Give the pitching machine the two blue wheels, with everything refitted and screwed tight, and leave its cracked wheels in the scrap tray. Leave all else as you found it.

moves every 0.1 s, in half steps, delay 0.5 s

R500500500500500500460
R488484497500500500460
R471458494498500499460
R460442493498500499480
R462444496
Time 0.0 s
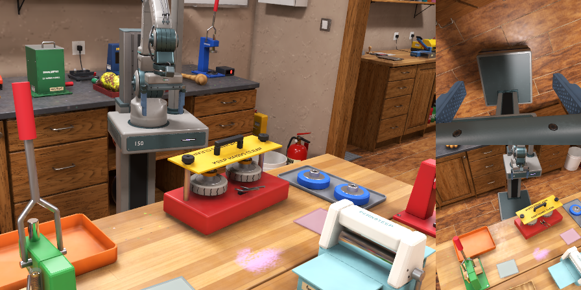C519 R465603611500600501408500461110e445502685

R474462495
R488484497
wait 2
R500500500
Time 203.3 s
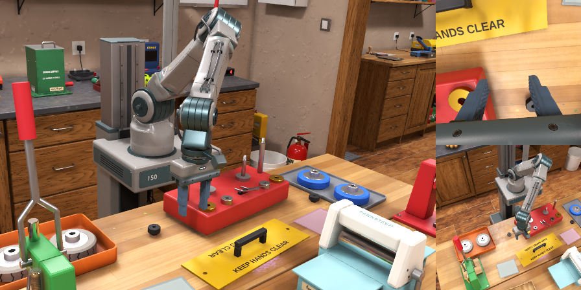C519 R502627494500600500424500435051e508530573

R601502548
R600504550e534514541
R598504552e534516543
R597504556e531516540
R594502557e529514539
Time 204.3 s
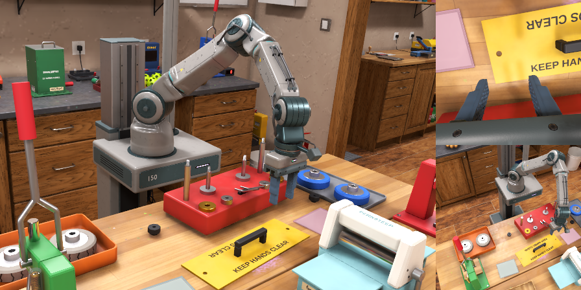C519 R556629521500600500424500435051e526536596

R587502569e525526536
R586504571e525530536
R584504573e524532532
R582504572
R582502572
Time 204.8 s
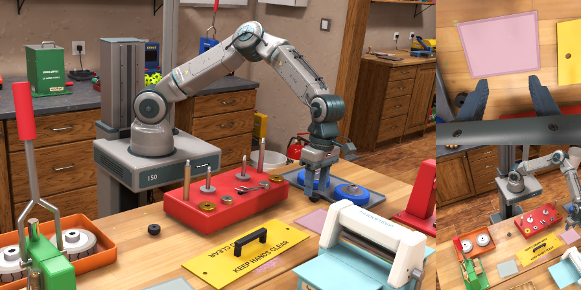C519 R581630539500600500424500435051e533541605

R578504571
R564504561
R547502546
R525500523
R509500507
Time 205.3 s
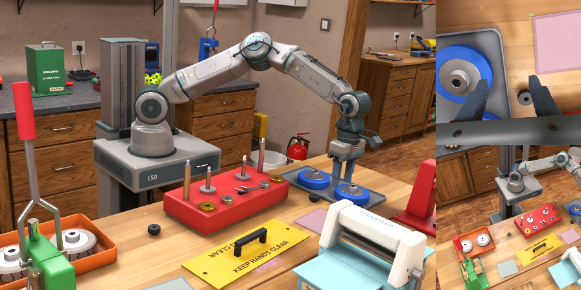C519 R604630559500600500424500435051e539550614

R500500500
hold
R498502499
R494522498
R492544498e506514508
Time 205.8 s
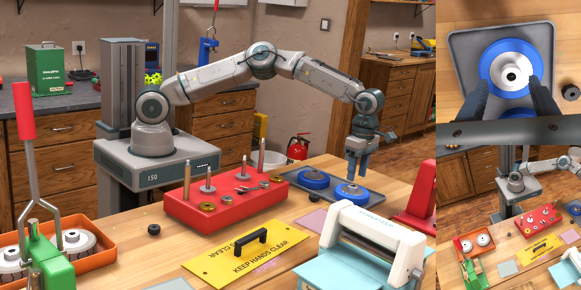C519 R615631569500600500424500435051e542556615

R494546498e508518508
R498534499
R498518499
hold
R500500500
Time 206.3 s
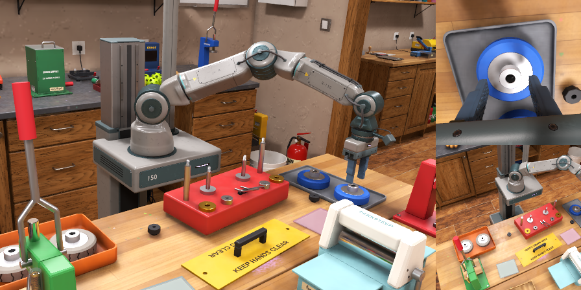C519 R614636569500600500424500435051e543557616

R500500500501502498460
R501500498500502500460
R500498500500500500460
hold
R500496500
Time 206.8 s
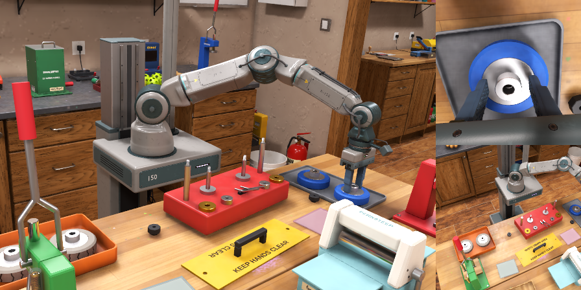C519 R613641569500600500424500435051e544559617

R500482500
R498466499
R498460499
R500466500
R500478500
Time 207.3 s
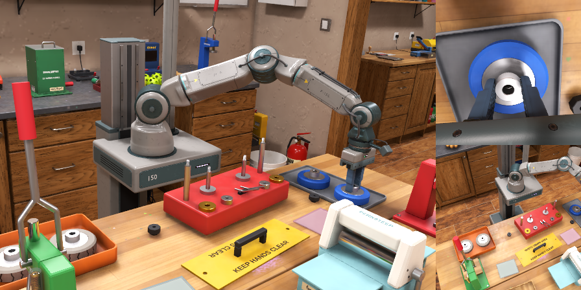C519 R613641569500600500424500435031e544559617

hold
hold
hold
R494466498
R484434498500498500500
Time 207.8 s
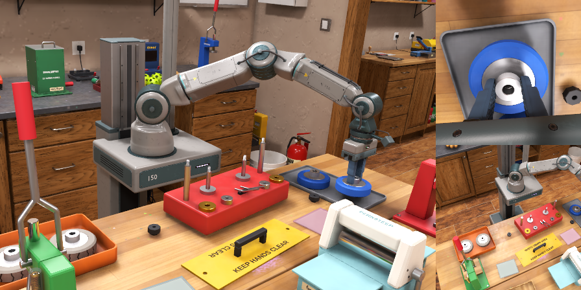C519 R613633569500600500424500435031e542555616

R461414498
R439416496500498500500e460434524
R419428494500498500500
R405444492499496502500
R399452491
R396456492499498502500
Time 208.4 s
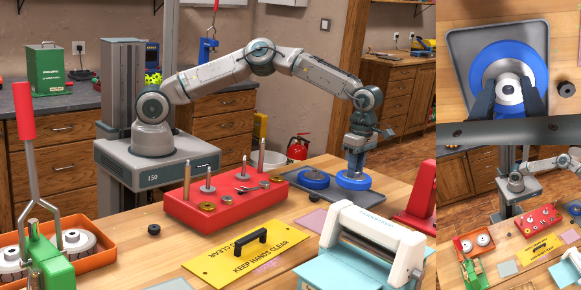C519 R611624568500600500425500434031e538548617

R394458492500498500500
R394458492500498500500e426438513
R394456492499496502500e425444510
R396456492e416446504
R394458492e410448496
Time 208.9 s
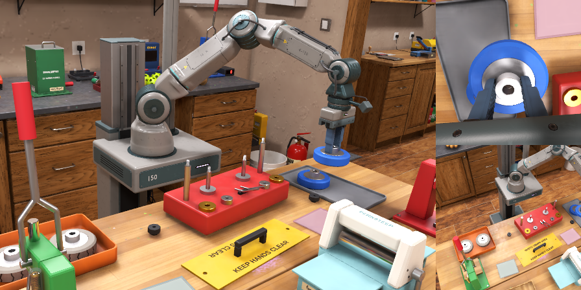C519 R587608566500600500426500433031e522528624

R394458492500498500500e401450491
R394462492
R394474492499498502500
R407512491499496502500
R425550492
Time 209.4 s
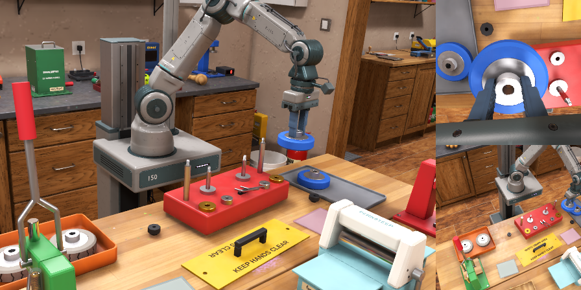C519 R559597564500600500428500431031e499512625

R458564495
R484556500500498500500
R498532501
hold
hold
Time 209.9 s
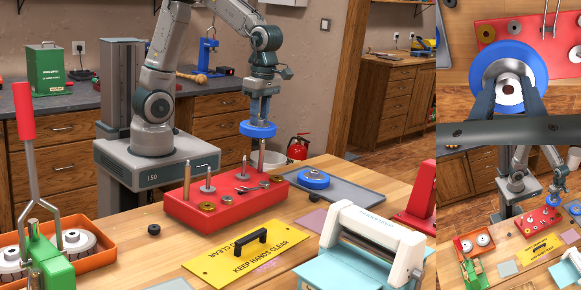C519 R532595562500600500430500429031e473503618

hold
R501498498
hold
R500504500
R500514500
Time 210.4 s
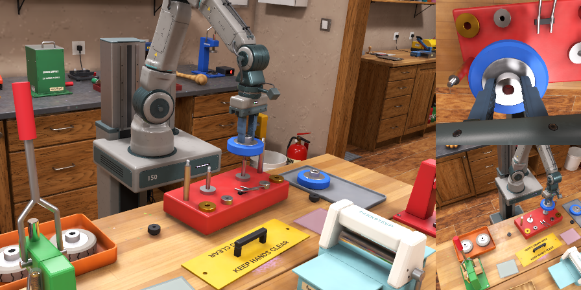C519 R529605561500600500430500428031e477503619

R501522498
R500526500
R498530499
R500534500e539512509
R500542500e546516506
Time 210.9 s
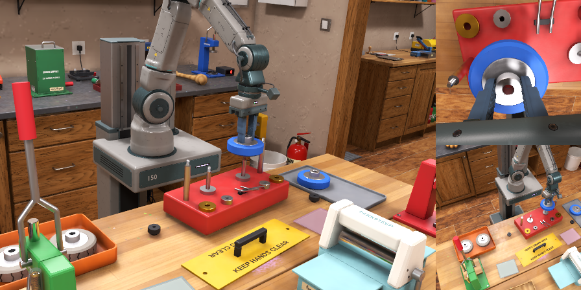C519 R529606561500600500430500428031e479504619

R500552500e546518498
R500548500e539516494
R498534499e528514495
R498518499e514508495
Re505502497
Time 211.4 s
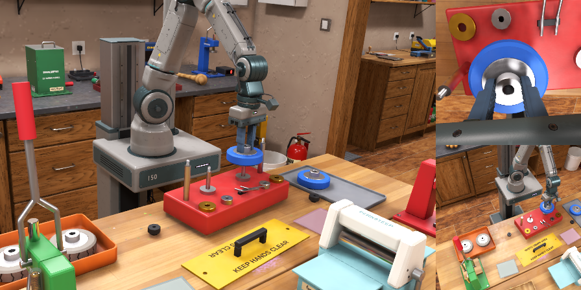C519 R529614561501600500430500428031e489507621

R498500501
R498500501499500502500
hold
hold
R500498500500500500500
